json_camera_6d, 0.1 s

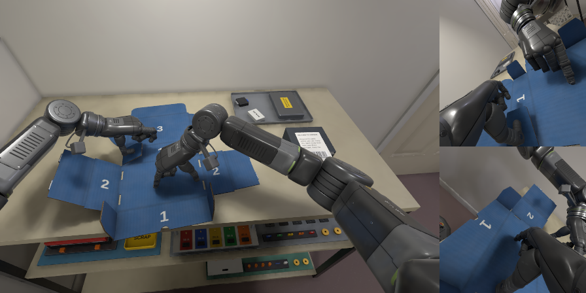R -126 99 608, -3 68 73, -98 14 -17, 70, tips 16 -13 122, 15 101 125, 6 44 75, -10 40 66, -22 39 59. L -237 2 673, 25 57 78, -87 49 -8, 31, tips 17 -14 107, 16 -78 108, 6 -44 75, -10 -40 66, -21 -39 59. Base. Head -13 42. Camera 526, 2 -69 -73
{"right": {"position": [-0.126, 0.099, 0.608], "rotation": [0.218, 0.720, -0.659, -0.975, 0.137, -0.173], "gripper": 0.070, "thumb": [0.016, -0.013, 0.122], "index": [0.015, 0.101, 0.125], "middle": [0.006, 0.044, 0.075], "ring": [-0.010, 0.040, 0.066], "little": [-0.022, 0.039, 0.059]}, "left": {"position": [-0.237, 0.002, 0.673], "rotation": [0.427, 0.663, -0.616, -0.871, 0.485, -0.081], "gripper": 0.031, "thumb": [0.017, -0.014, 0.107], "index": [0.016, -0.078, 0.108], "middle": [0.006, -0.044, 0.075], "ring": [-0.010, -0.040, 0.066], "little": [-0.021, -0.039, 0.059]}, "base": [0.000, 0.000, 0.000], "head": [-0.221, 0.727]}

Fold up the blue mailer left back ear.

{"right": {"position": [-0.123, 0.110, 0.619], "rotation": [0.214, 0.714, -0.667, -0.977, 0.146, -0.157], "gripper": 0.056, "thumb": [0.019, -0.009, 0.123], "index": [0.016, 0.091, 0.127], "middle": [0.006, 0.044, 0.075], "ring": [-0.010, 0.040, 0.066], "little": [-0.021, 0.039, 0.060]}, "left": {"position": [-0.230, 0.013, 0.687], "rotation": [0.427, 0.661, -0.617, -0.887, 0.440, -0.142], "gripper": 0.032, "thumb": [0.017, -0.014, 0.107], "index": [0.016, -0.077, 0.108], "middle": [0.006, -0.044, 0.075], "ring": [-0.010, -0.040, 0.066], "little": [-0.021, -0.039, 0.059]}, "base": [0.000, 0.000, 0.000], "head": [-0.221, 0.727]}
